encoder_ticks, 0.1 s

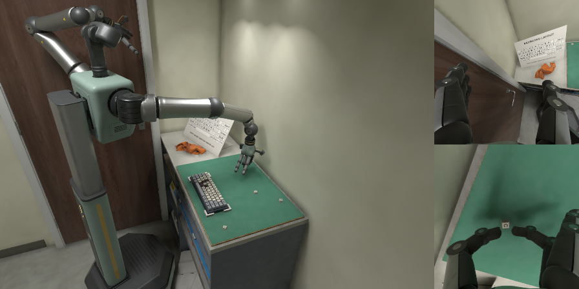R joints 86 25 -127 40 -64 26 -84, 652 -382 46, -5 -3 -100, -96 -27 6, 15, tips 0 -18 129, 23 101 131, 0 16 131, -23 103 129. L joints 31 143 50 132 -74 45 -128, 328 245 675, 75 16 -64, -17 -89 -41, 126, tips 0 76 145, 23 -74 147, 0 -74 147, -23 -74 147. Torso joints 845. Base. Camera -322 -1169 871, 59 64 -48, 74 -67 2
3031,2329,601,2506,1322,2338,1097,15,0,-18,129,23,101,131,0,16,131,-23,103,129,2406,3674,2615,3546,1201,2561,591,126,0,76,145,23,-74,147,0,-74,147,-23,-74,147,845,0,0,2048

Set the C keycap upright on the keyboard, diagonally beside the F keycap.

3029,2329,603,2508,1323,2335,1100,15,0,-18,129,23,104,128,0,16,131,-23,102,129,2406,3674,2615,3546,1201,2561,591,126,0,76,145,23,-74,147,0,-74,147,-23,-74,147,845,0,0,2048
